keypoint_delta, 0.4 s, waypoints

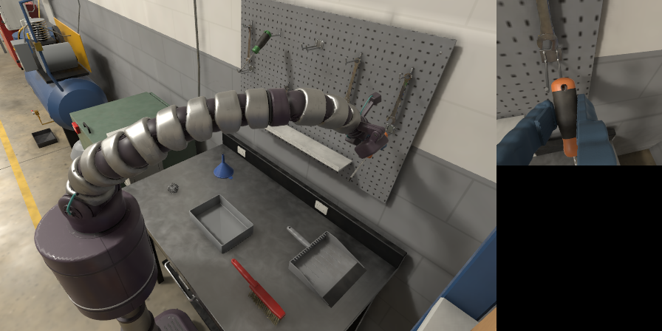R 439 526 793, 72 58 38, 56 -17 -81, 31. Camera 1083, 1 62 79, 100 -2 0

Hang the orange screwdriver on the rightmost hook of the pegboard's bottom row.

R503508504519495473484506523
